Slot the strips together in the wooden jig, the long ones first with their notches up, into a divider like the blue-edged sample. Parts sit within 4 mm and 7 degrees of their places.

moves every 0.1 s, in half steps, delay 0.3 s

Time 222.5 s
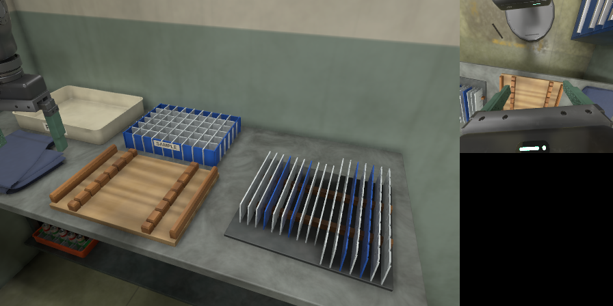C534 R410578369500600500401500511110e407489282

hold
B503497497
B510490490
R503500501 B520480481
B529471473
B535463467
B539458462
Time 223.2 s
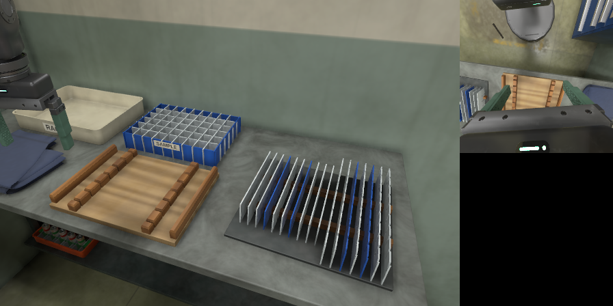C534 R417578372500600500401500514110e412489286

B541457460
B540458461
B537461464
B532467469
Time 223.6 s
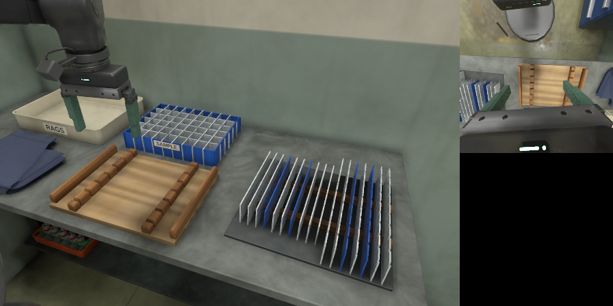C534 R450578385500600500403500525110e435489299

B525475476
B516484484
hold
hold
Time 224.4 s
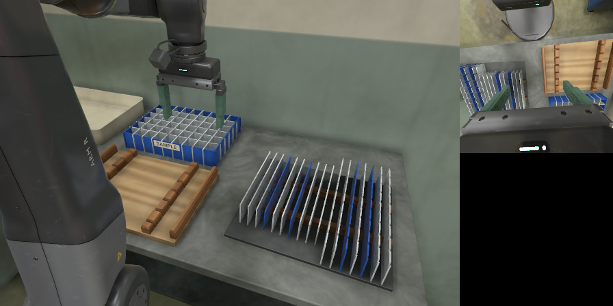C534 R481578393500600500406500535110e457489310

hold
hold
R516506498500500500460
R536512498500500500460
R560522498500500500460
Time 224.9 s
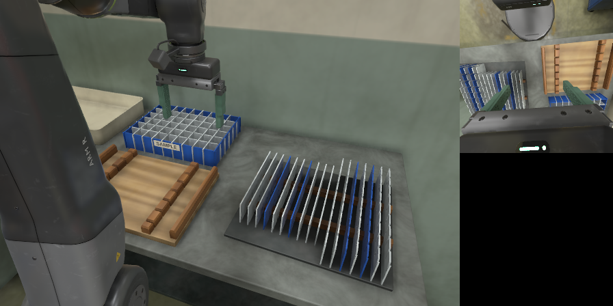C534 R482578394500600500406500535110e457489310

R585532497
R596536496500502500500
R599536496500502500460
R601538495500502497460
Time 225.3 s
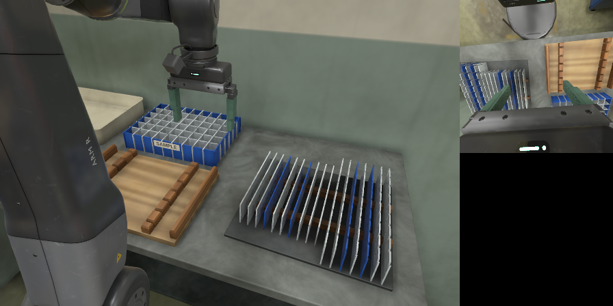C534 R492582393500600500406500535102e460490315

R601538495500502497460
R601536495
R601536495
R600538498
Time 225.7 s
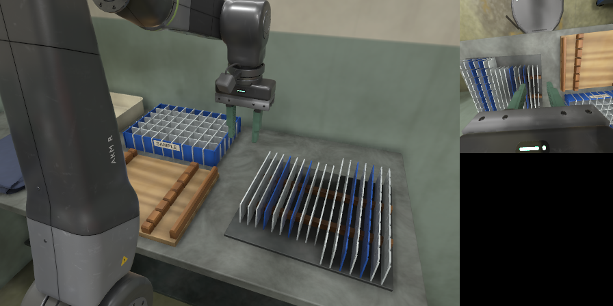C534 R514591393499600500407499536022e468492326

R599538496499502498500
R599536496
R599536496
R599536496502502499500
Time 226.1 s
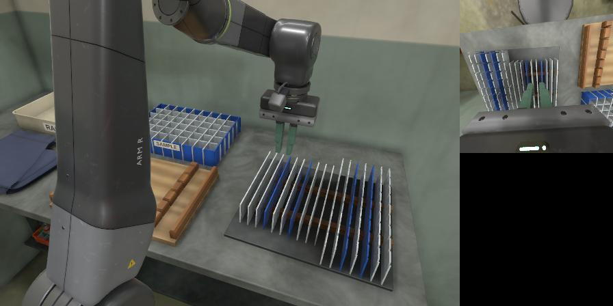C534 R536599392499600500407499537012e481497336

R598536495
R598536495
R598536495
R598536495500502497500
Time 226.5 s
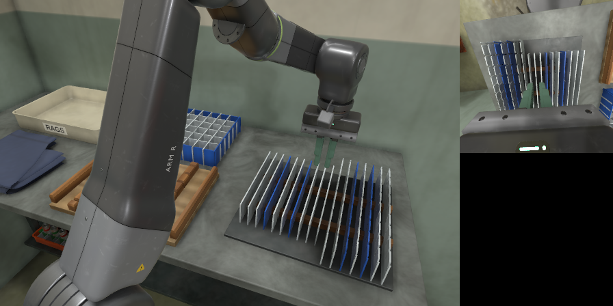C534 R559607391499600500408499538012e496505344

R596536496
R595534497
R589532496
R566524496500502500500
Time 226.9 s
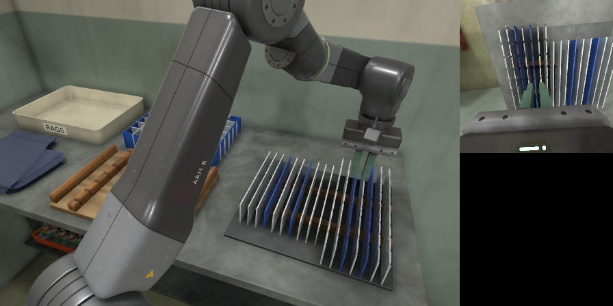C534 R581616390500600500408500539012e512517350

R540514497
R517504500
R503500500
R497498500
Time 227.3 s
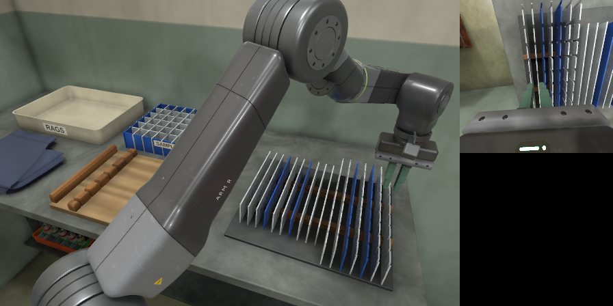C534 R599623390499600500408499540012e523528352

hold
hold
hold
R496496498
R494496499
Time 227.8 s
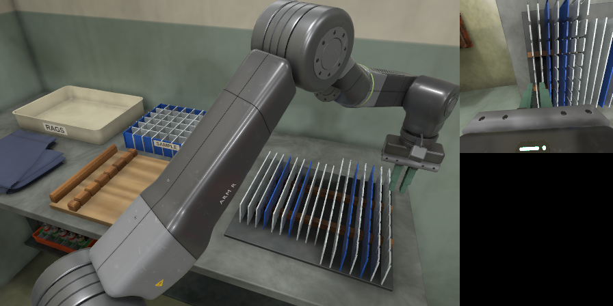C534 R600623390500600500408500540012e524528352

R494496499
hold
hold
R500514500
R503534500
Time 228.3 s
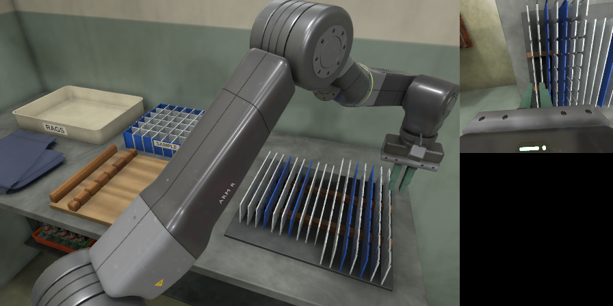C534 R600623390500600500408500540012e523528352

R506558501
R506572501
R503570500
R499556498500498497500
R497540500
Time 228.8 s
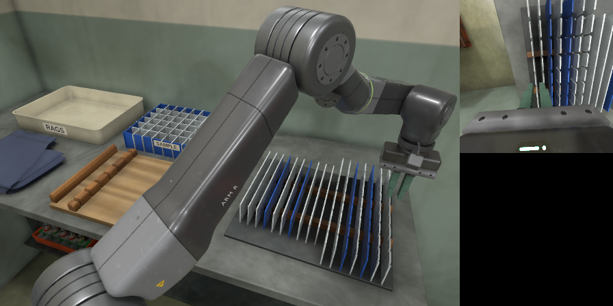C534 R601633390499600500408500540012e527534355

R497528500
R497514500
hold
hold
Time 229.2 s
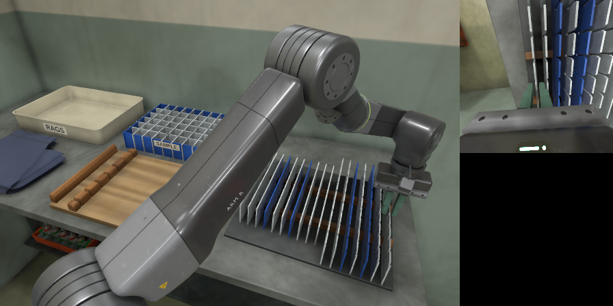C534 R602644391500600500408500539012e529538357

R499498498500500500488
hold
hold
R497498500
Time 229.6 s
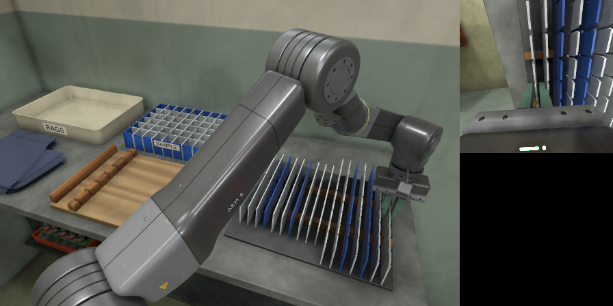C534 R602646390500600500408500539012e529538357

hold
hold
R497482500
R497460500
R499434498
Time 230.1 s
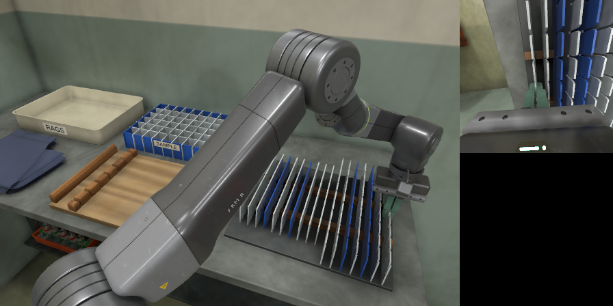C534 R602646390500600500408500539002e530538357

R494414499
R481408504
R460416513
R429448522500494500500
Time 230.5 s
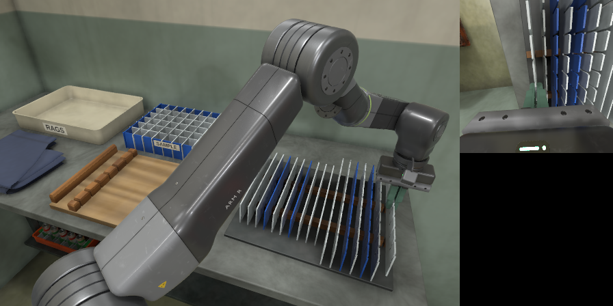C534 R602633391501600500408500539002e526532354

R407478532500486500500
R397494536500476500500
R395498536500470500500
R393500534500468503500
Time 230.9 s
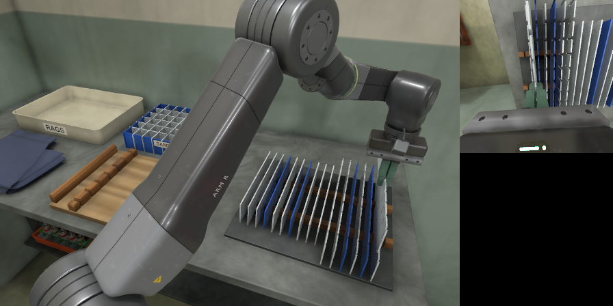C534 R588621396501600500406501534002e515521354

R395498536500466503500
R395498536500464500500
R395498536500464500500
R395498536501466502500
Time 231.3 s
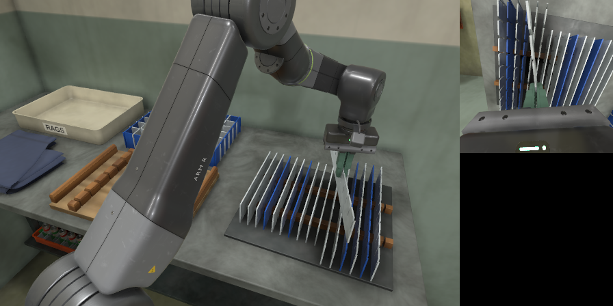C534 R565621404500600500401500510002e502514355

R395498536501466502500
R395498536500466500500
R396498537500466500500
R395498536500466500500
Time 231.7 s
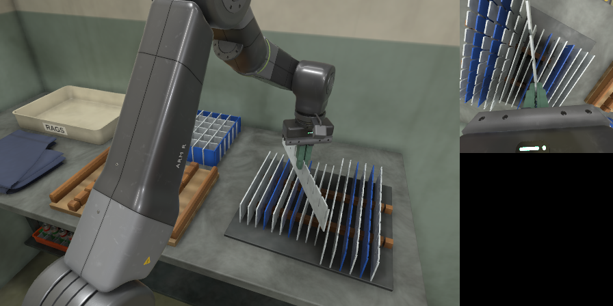C534 R542621412500600500401500483002e489509357

R396498535501466502500
R396498535501466502500
R396500535500464500500
R396498537500464500500
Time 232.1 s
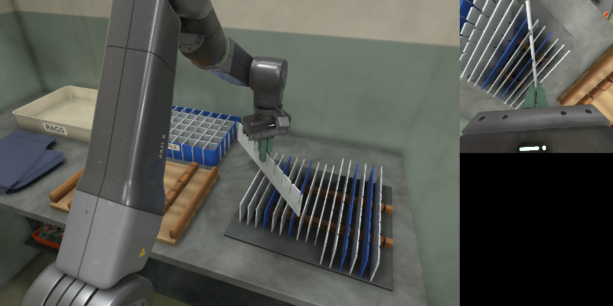C534 R518621420500600500409500458002e478507358

R397498536501466502500
R396498535501466502500
R396498535501466502500
R397498536501466502500
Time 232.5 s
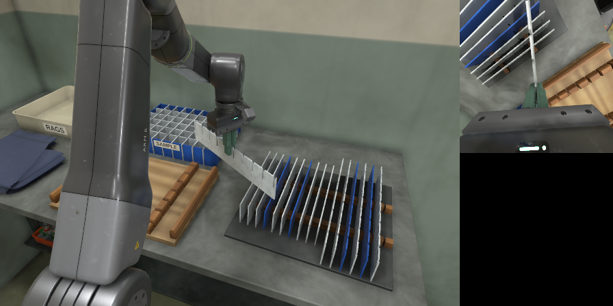C534 R495621429500600500424500435002e467506360

R397500536500466500500
R396500535500466500500
R396498535501466502500
R399498535501472502500
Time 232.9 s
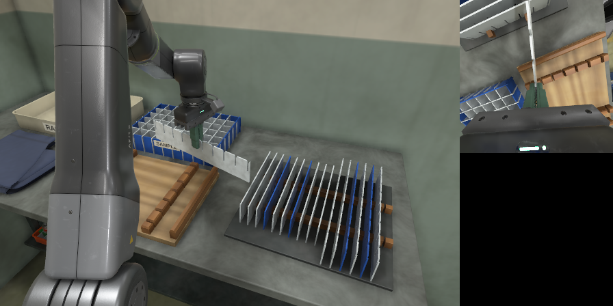C534 R472621437500600500444500417002e456508364

R401502534500478500500
R414522529500486500500
R434542522501494502500
R464546512
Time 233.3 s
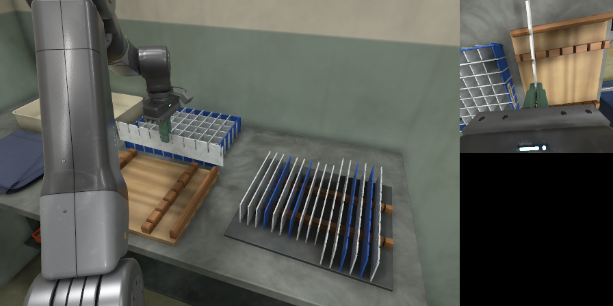C534 R449621445501600500463500407002e446511368

R488538501
R500520497
hold
hold
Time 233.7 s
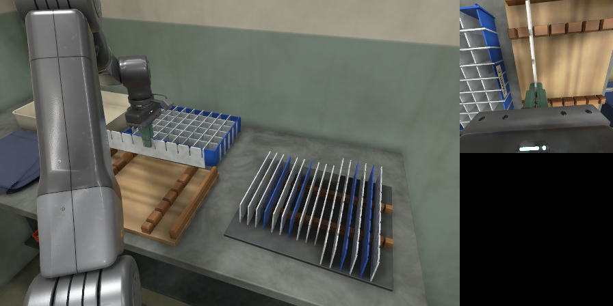C534 R440631449500600500466500406002e440517373

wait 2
R503498498
R505500496
hold
R503498498
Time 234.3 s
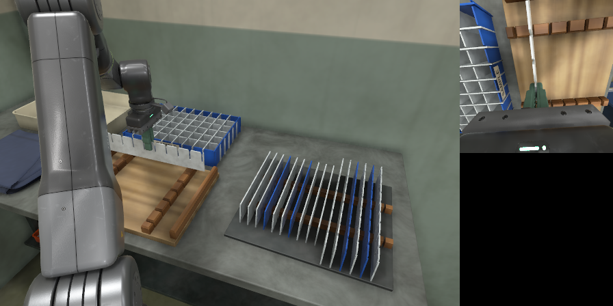C534 R440632449500600501465501406002e440517374

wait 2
R500512497
R499524498
R499532498497500500500
R500532497
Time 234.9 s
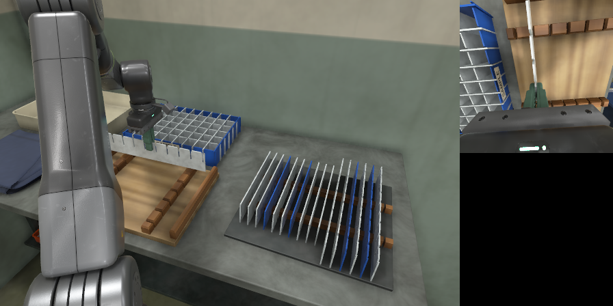C534 R441632448500600501465501406002e441518374

R500530497
R502526496
R500520497
R502514499
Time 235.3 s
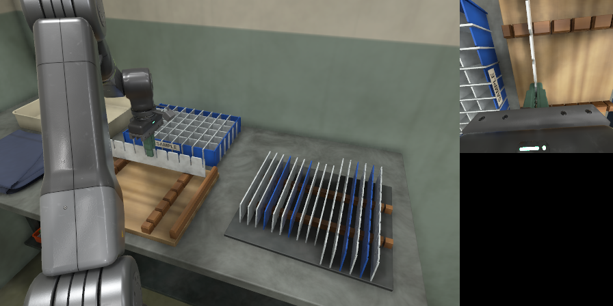C534 R440639448500600499465499406002e440521378

R502506499
hold
hold
R500500497500500500510
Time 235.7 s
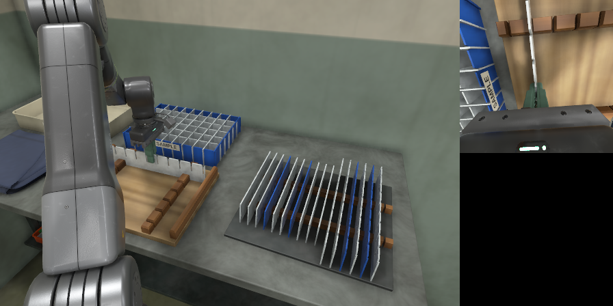C534 R440644448500600499465499406002e439523379

hold
hold
hold
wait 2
R500490497
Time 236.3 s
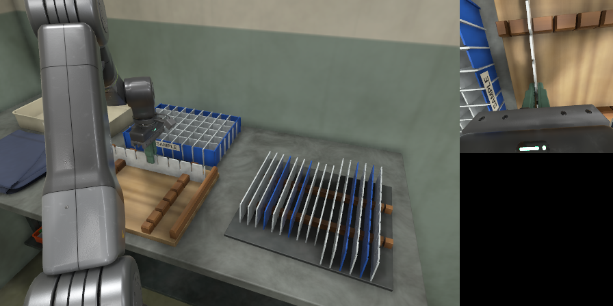C534 R440644448500600499465499406012e439523380

R502474499
R503448498
R506422495502502499500
R524412489502508499500
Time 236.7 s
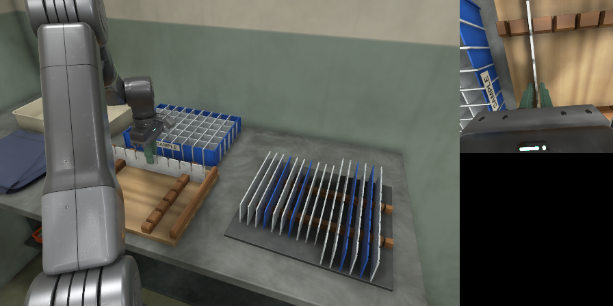C534 R440641448500600499465499406012e439522378

R552422479500514500500
R576448471498520501500
R591474465500528500500
R600492463500532500500
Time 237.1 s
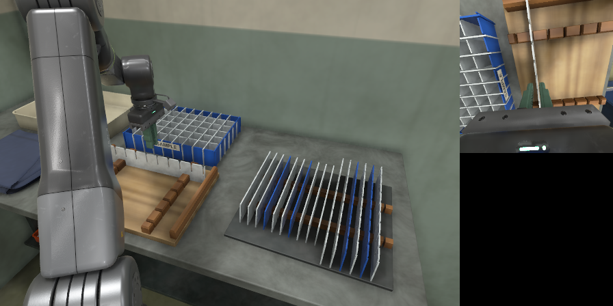C534 R446625446500600500460500408012e444513370

R601498462500532500500
R600500463500532500500
R599500462500532500500
R600500461500532500500
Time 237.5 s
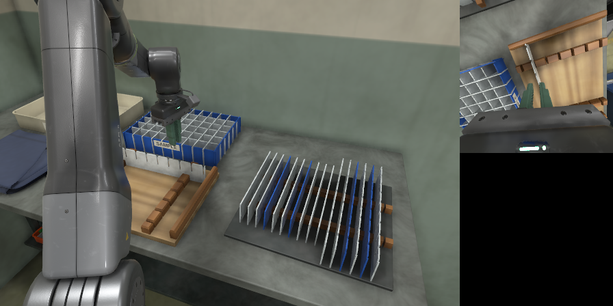C534 R467621439500600500440500420012e454509365

R601500462499532498500
R600500463499532498500
R599500462500532500500
R599498462502532499500
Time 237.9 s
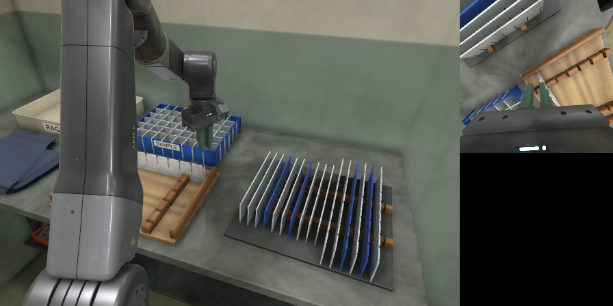C534 R489622431499600500422499437012e464507362

R600498463500532497500
R600500463499532498500
R600500463500530500500
R597500463500530500500
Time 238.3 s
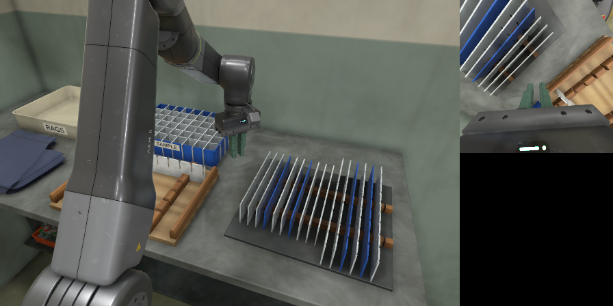C534 R512622423500600500409500458012e475507359

R597500463499532498500
R600500463499532498500
R599500462500532500500
R597500463500532500500
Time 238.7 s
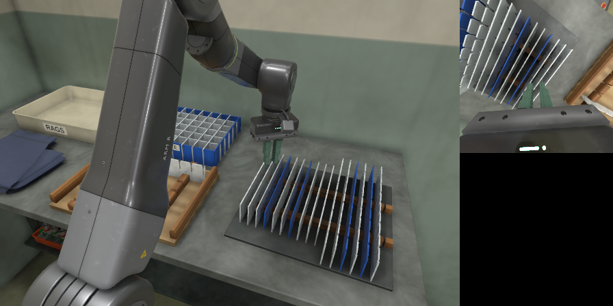C534 R534622415499600500402499481012e486509358

R597498463500532497500
R598500465500532497500
R598498465500532500500
R597500463500532500500
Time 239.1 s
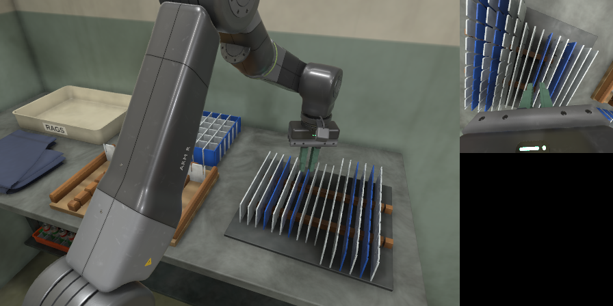C534 R556622407499600500400499506012e498513356

R597500463499530498500
R595498464499526498500
R594500465500520500500
R577500470502512499500
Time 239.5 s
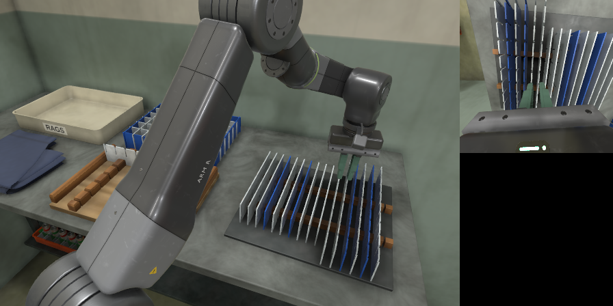C534 R578623399499600500404499530012e510519355

R553498478
R528496487
R509498496499500498500
hold
